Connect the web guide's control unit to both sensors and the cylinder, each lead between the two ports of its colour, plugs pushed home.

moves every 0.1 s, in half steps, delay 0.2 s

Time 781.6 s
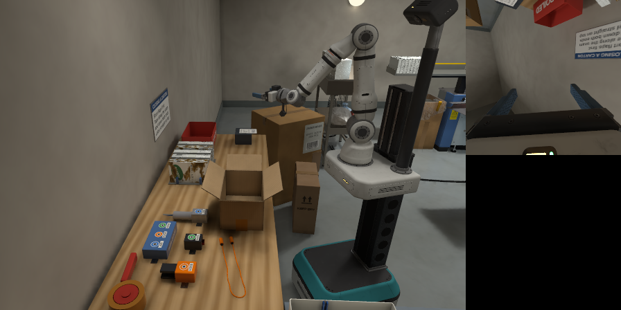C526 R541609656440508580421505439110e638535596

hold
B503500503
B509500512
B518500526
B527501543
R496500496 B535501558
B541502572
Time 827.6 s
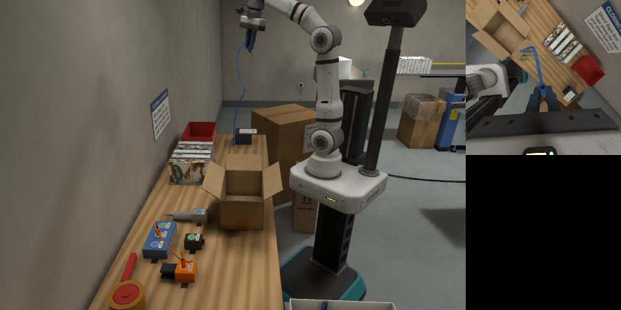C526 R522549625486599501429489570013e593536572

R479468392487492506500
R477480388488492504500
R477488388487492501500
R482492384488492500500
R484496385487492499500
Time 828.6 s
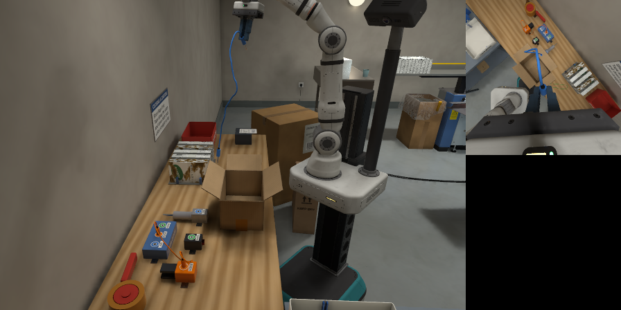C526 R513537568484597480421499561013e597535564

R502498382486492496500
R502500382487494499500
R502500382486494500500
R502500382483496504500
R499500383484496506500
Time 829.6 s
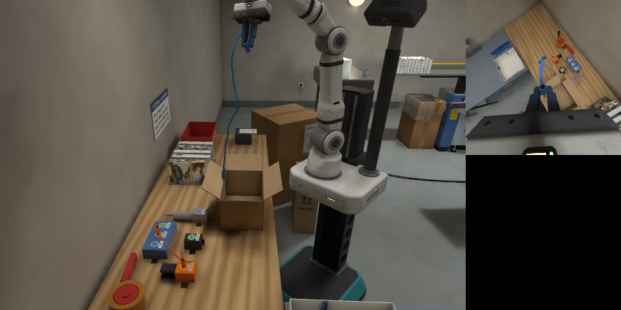C526 R513536506485589457415511552013e595535560

R489510384484502511500
R487518384485502509500
R487528387485502509500
R487544394485504509500
R489558403487504509500
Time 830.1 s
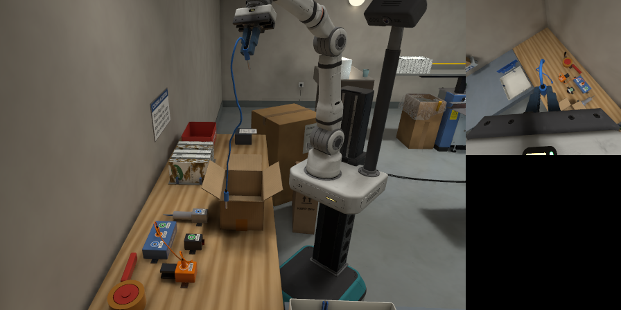C526 R512538476477580445415511551013e592536555

R491576418488504507500
R490590431490506505500
R492602450492506505500
R494608465495506504500
R496614481496506502500
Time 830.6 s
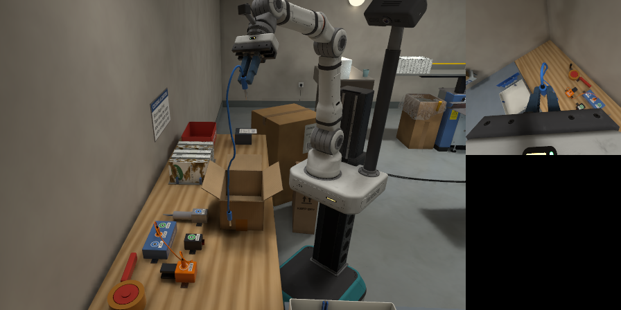C526 R509554452471573438416511553013e592536551

R495614490496508502500
R495608497497508501500
R496600500497508501500
R494580501
R495558504500504500500
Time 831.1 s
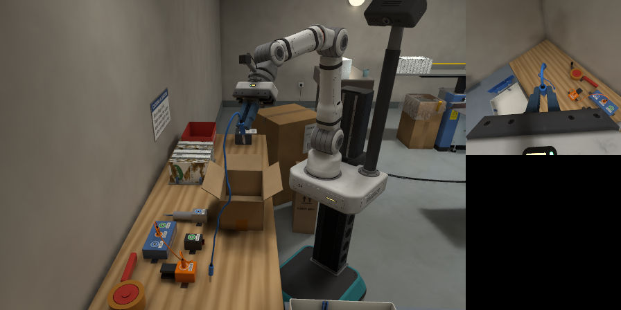C526 R508583446465569437419511557013e593536552

R495530504
hold
R500500500
hold
hold
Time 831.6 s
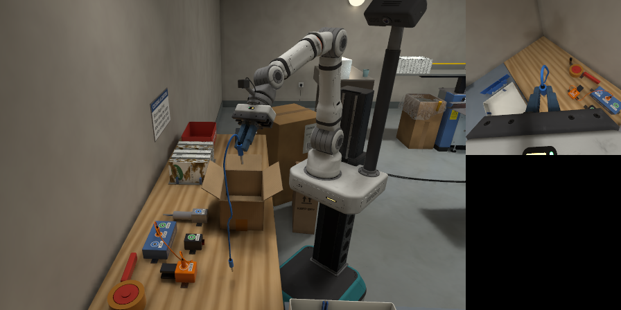C526 R507596447463569438421512560013e592536551

hold
hold
hold
hold
hold
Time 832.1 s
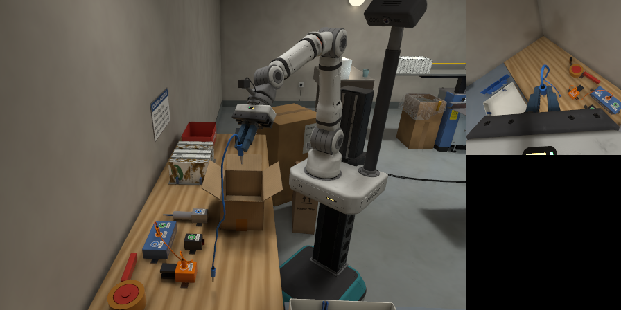C526 R507596447463569438421512560013e592536550

hold
hold
hold
hold
hold
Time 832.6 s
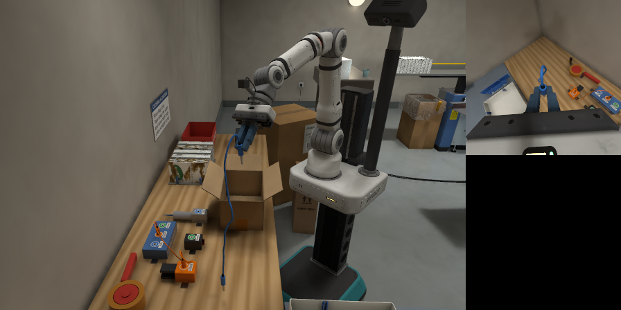C526 R507596447463569438421512560013e592536550

hold
hold
hold
hold
hold
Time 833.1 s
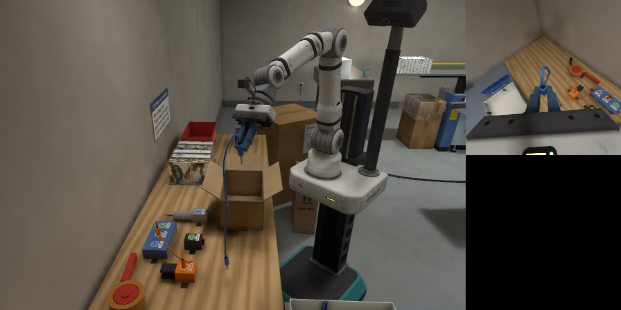C526 R507596447463569438421512560013e592536550

hold
hold
hold
hold
R494526501499504502500
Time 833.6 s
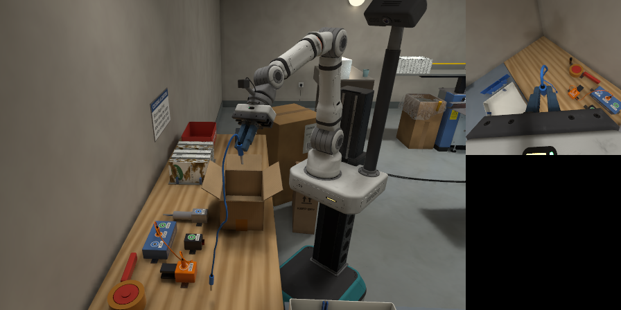C526 R507596447463569438421512560013e592536550

R487556506499506502500
R476582508499508502500
R465592513499512502500
R452596519501516503500
R440592523502516504500
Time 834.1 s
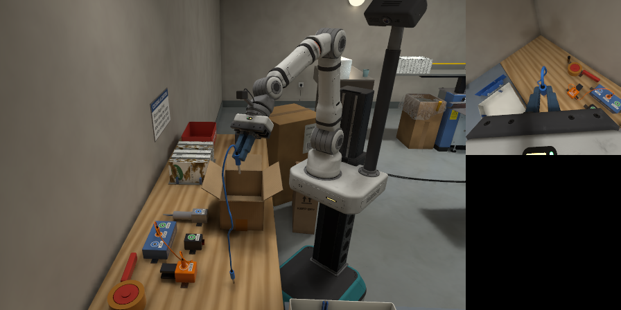C526 R505606448461569439423511562013e590537548

R428584527502518504500
R418576531502520504500
R415568533502520504500
R411562535501518506500
R408558536501518506500
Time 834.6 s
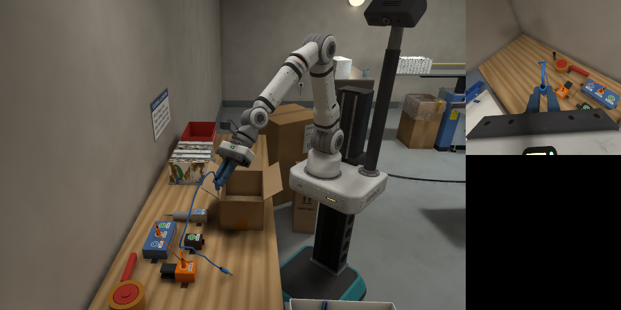C526 R488629454450568446433509574013e578541540

R405558536501520506500
R404554538501520506500
R406552539501520506500
R407552540502520504500
R409552541502520504500
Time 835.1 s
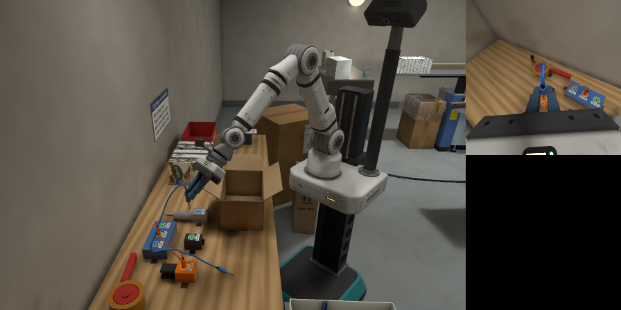C526 R464645463439567457446505584013e561549532

R408554543502520504500
R414554542502520504500
R422558540502520504500
R435562534502520504500
R458568521501514503500
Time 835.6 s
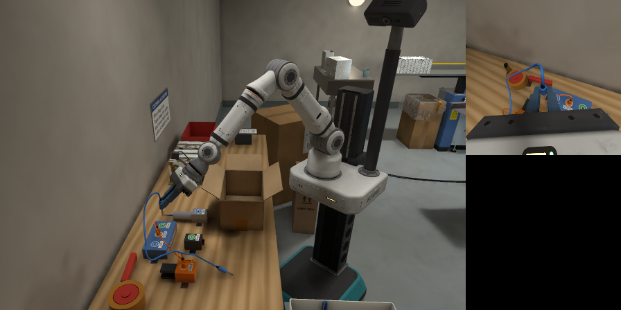C526 R440659474430565470462502592013e544562528

R480570509502508501500
R495574504
R500574500500502500500
R500564500
R501546498
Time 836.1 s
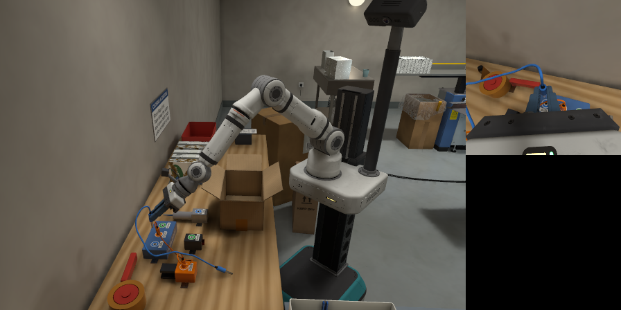C526 R430677479427564478472500596013e533575524

R502524501
R502508501
hold
hold
hold
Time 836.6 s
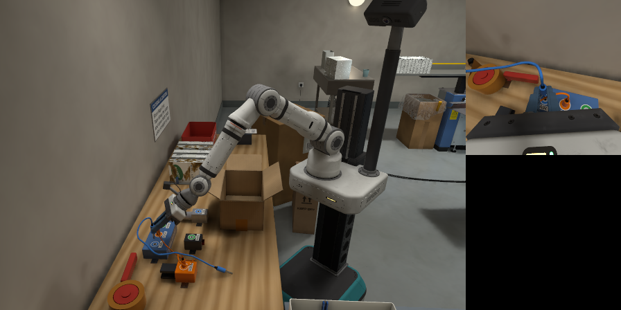C526 R431688479426564478472500596013e529581522

R500502500
R500506500
R500510500
R499510502
R499510502
R501510503
R502512501
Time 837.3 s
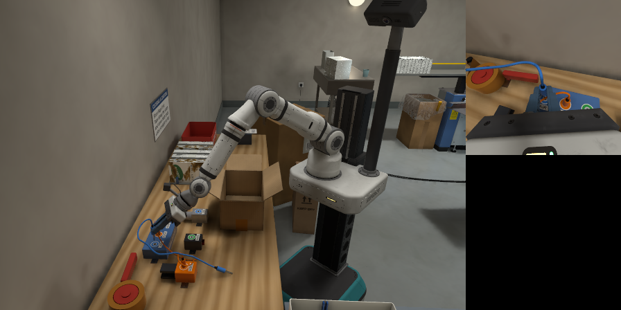C526 R430690479426564478472500596013e529582522

R502512501
R500512500
R500510500
R500510500
R500510500
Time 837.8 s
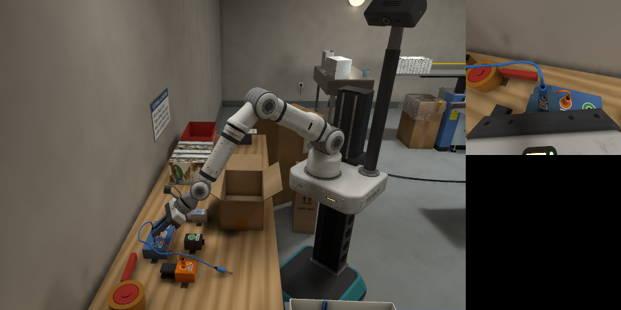C526 R431693479427564478472500596013e528584521

R500512500
R500512500
R500512500
R500512500
R500512500
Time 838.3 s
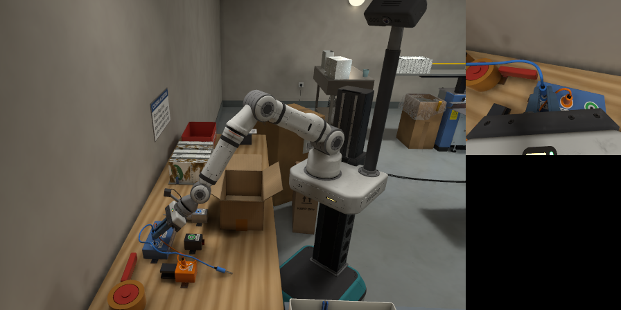C526 R430696479426564478472500596013e527586521

R500514500
R500518500
R500520500
R500524500
R499526502
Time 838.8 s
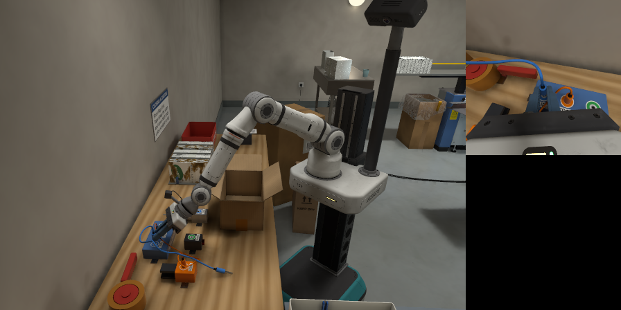C526 R431697479426563478472500596013e526587520

R499526502
R502528501
R502532501
R502536501503500495500
R502540501
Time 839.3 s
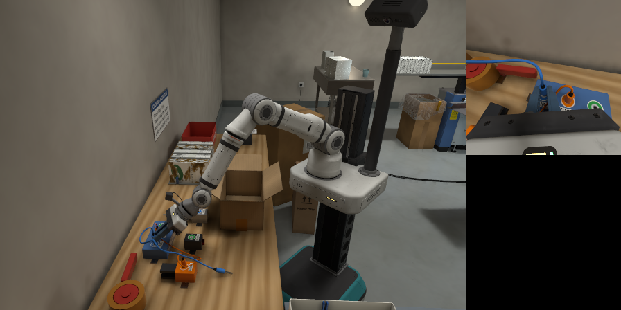C526 R430699479425562478472501596013e525589520

R502546501
R502550501
R502554501
R502556501
R501556503
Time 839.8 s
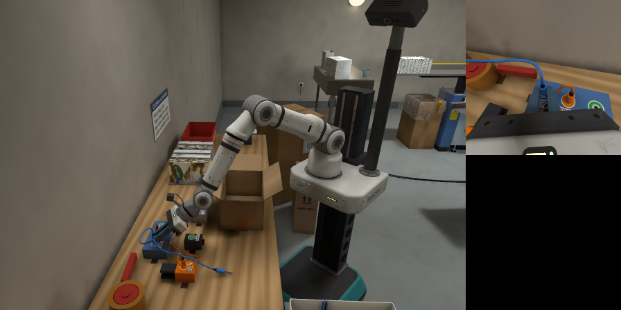C526 R430699479423560478472500596013e525590519

R501556503
R501558503
R501558503
R495506497501500498500
hold
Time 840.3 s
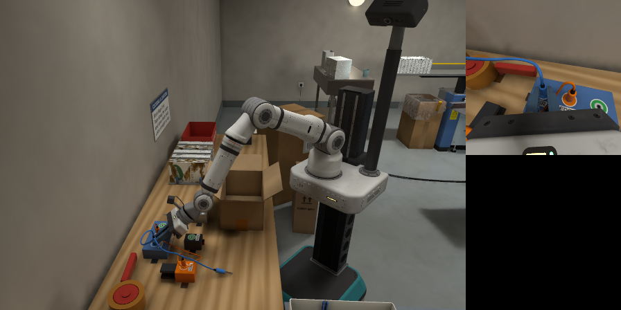C526 R430702479423560478472500596013e524592519

hold
hold
hold
hold
hold
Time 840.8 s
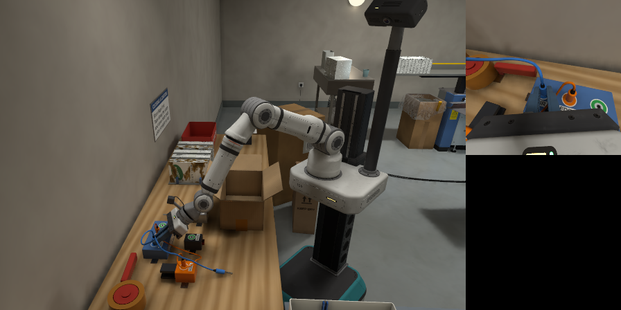C526 R430702479423560478472499596013e524592519

R495502497
hold
R495500497
hold
hold
R495502497
R495504497500500500512
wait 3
R502496501498500499510
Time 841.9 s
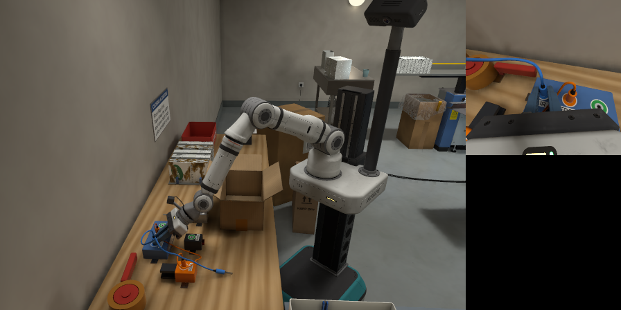C526 R430702479423560478472499596021e524592519

R508478503
R516456505500500500500
R522440507
R523436508
R519426507
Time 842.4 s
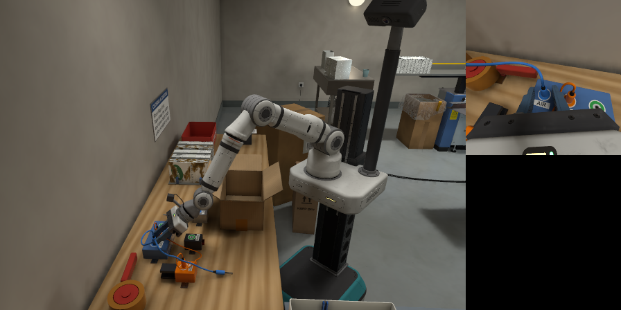C526 R431698479423560478472500596035e526588520

R517416506
R519410503498498496500
R524412499495496490500
R534424491489494481500
R545438479486490474500
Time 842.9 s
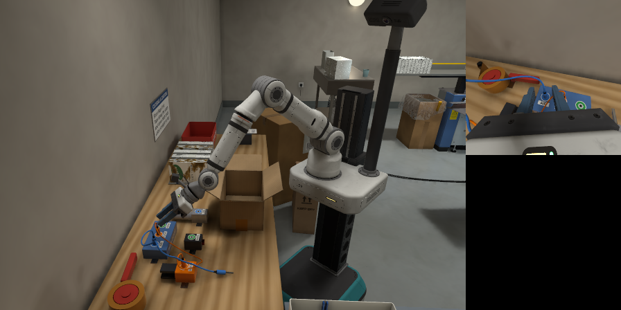C526 R436678480424561477472501596035e535572524

R557450470486490470500
R572460458489492465500
R589472448493494460500
R596490443498498456500
R599510442503500454500
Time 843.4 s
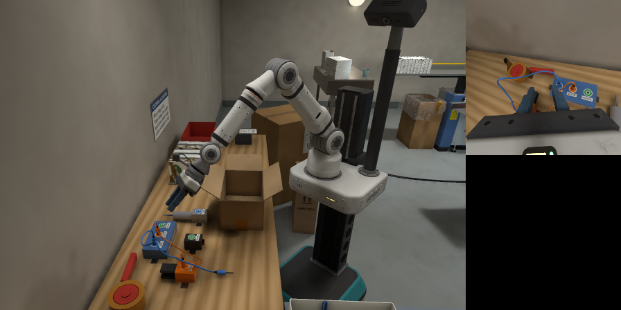C526 R449662474442573465467518593035e547559530

R597526441510502452500
R592540443515504450500
R583554449521504449500
R567566455524504449500
R544576464526504448500
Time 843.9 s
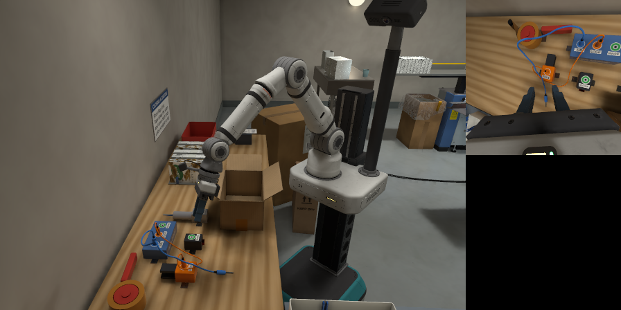C526 R474665460476592470478525594035e551559524

R523586475527506451500
R506590487526504455500
R496584495523504460500
R493566500518502469500
R494544501513502480500
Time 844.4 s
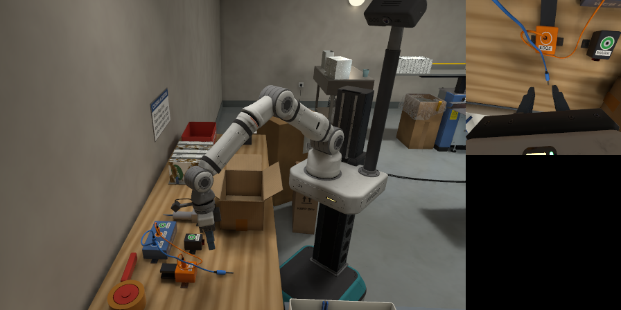C526 R485685452518598493491509599035e538582508

R497520501
hold
hold
hold
hold
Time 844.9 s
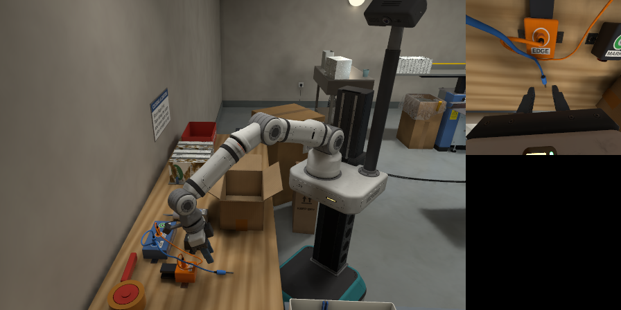C526 R484695452533594502493500600035e530601504

R518516502500492496491
R534534506501486491500
R534548506500490493500
R524548504499496497500
R515546503
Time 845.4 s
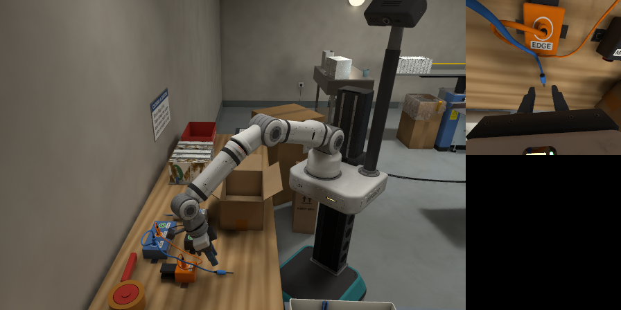C526 R488700452536593505487500599028e531602503

R510542499
R504536500
R503528502
R502518501
hold
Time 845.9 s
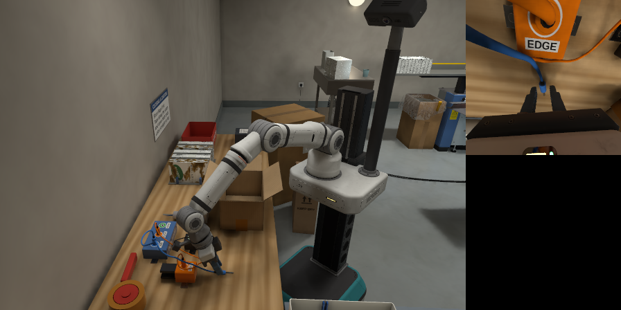C526 R491711453537593505486500599026e530606501

hold
R500498500500500500474
hold
hold
hold
hold
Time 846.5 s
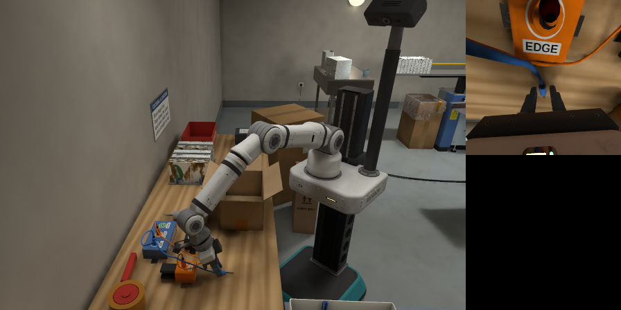C526 R491713453537593505486500599026e530608501

hold
hold
hold
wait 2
R502474501
R502448501
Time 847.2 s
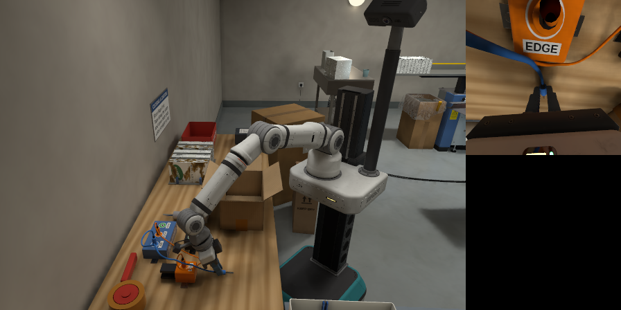C526 R491713453537593505486500599013e530608501

R502426501
R502420501498496499500
R501414503489484502500
R501410510480472506500
R496408521473462509500
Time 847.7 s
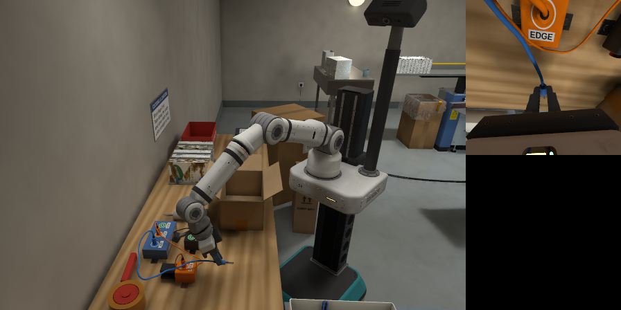C526 R491699453537593504486501599013e532599503

R487412532469458511500
R475420546466454512500
R467424555466454512500
R459434564466454512500
R450444570466454512500
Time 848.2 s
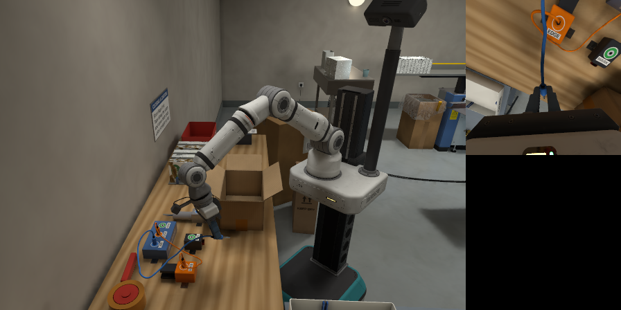C526 R488677459530595492453522586013e538578513

R445456579467454514500
R442462582467456514500
R446472584467456514500
R446482587465454513500
R450496589465454513500
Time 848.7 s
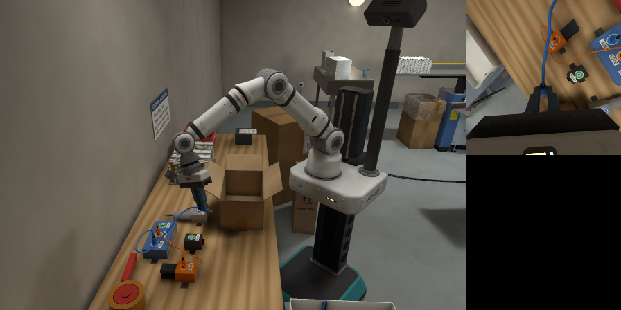C526 R476663478526593474421536550013e537568530

R454506589465454513500
R461520589466454512500
R468530586465454511500
R479542584463456509500
R490548582463456509500
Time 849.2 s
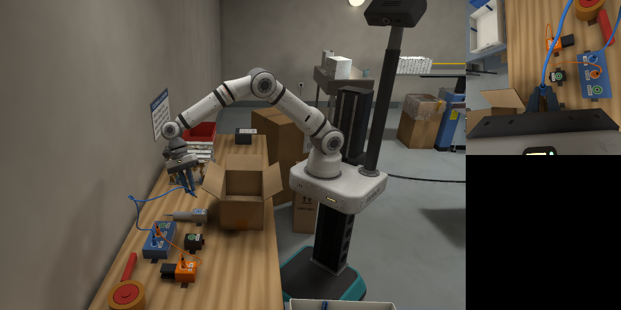C526 R463662501530585457406535502013e528572545

R501552577463456509500
R508554569463456509500
R514552559464456508500
R521546549464458508500
R523538534468462505500
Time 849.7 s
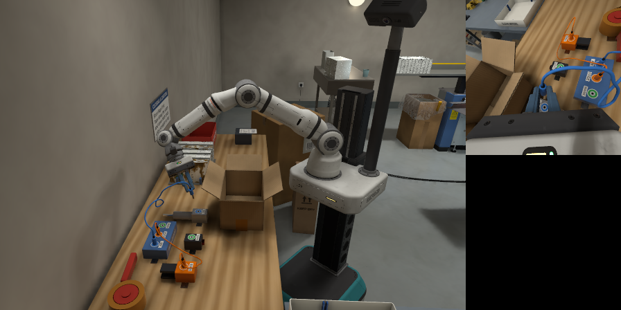C526 R461675521544571445413520456013e516586558

R522530521472468503500
R513530509482478503500
R506532502
R503520499
R500508500500500500500
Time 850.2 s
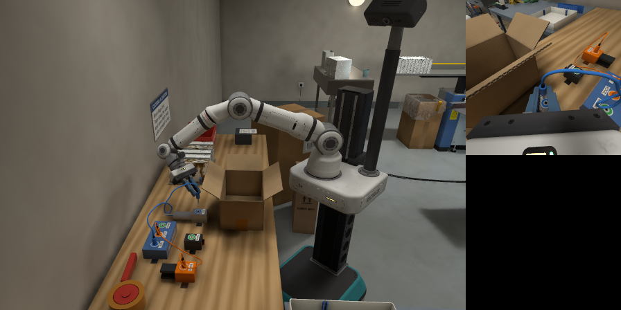C526 R466685530559558443430501429013e510599563

R500500500
hold
hold
hold
hold
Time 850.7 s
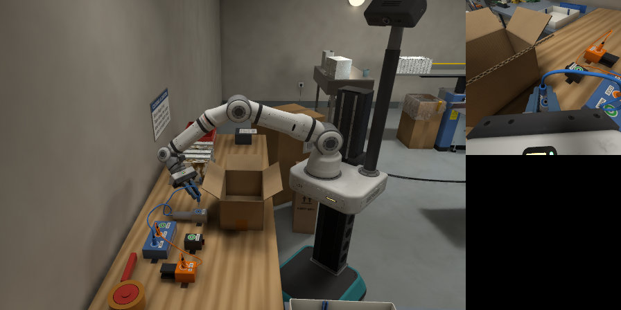C526 R466687530559557443431500428013e509601563

R500500500
R499504502
R497508501497500501500
R497508501
R497508501498500499500
R497508501
R497510501
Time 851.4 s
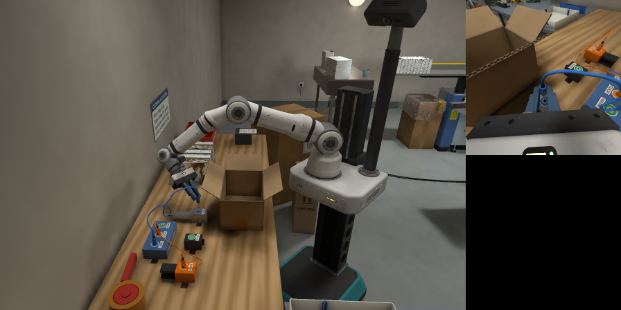C526 R466689530559557443431499428013e508602563

R498508499498500499500
R500508500
R500510500
R499512502
R500512500
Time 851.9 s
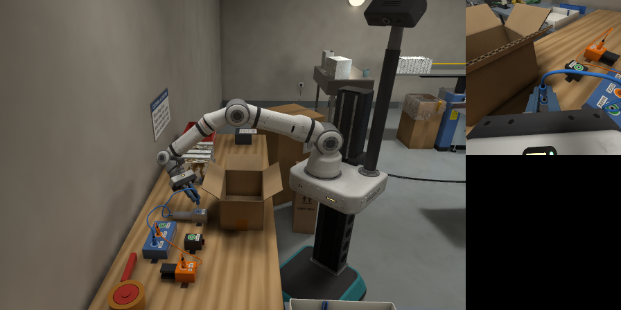C526 R465691530560555442431499428013e507605563

R500512500
R500510500
R500510500
R500512500
R500512500
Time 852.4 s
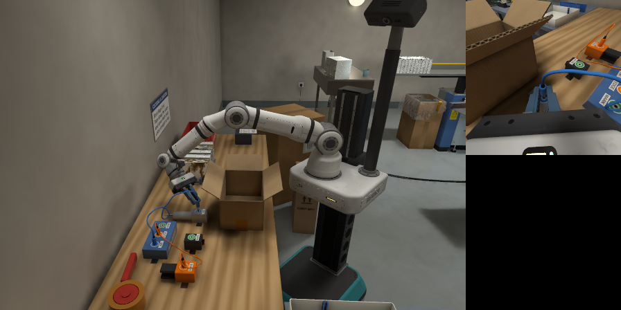C526 R465694530560555442431500428013e507608563

R500512500
R500514500
R500516500
R500516500
R500516500
